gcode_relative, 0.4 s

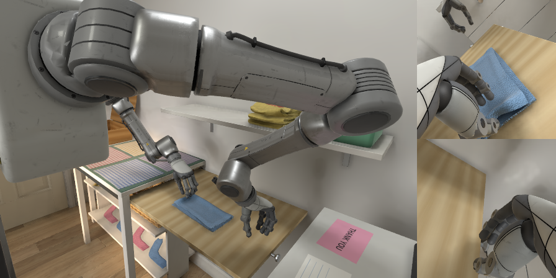R 497 -237 817, 0 0 -100, 97 -26 0, 30, tips 15 27 135, 25 74 135, 6 74 135, -12 74 132. L 551 153 766, 8 -17 -98, 9 98 -16, 30, tips 15 -28 134, 25 -74 136, 6 -74 136, -12 -75 132. Base. Camera -69 -563 1299, 70 66 -29, 69 -72 2

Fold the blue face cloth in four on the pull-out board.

T1 G91 G1 X0.0 Y0.0 Z0.0 A0.0 B0.0 C0.0 S30.5
T2 G91 G1 X0.2 Y1.1 Z-18.8 A-2.6 B0.9 C2.8 S29.5
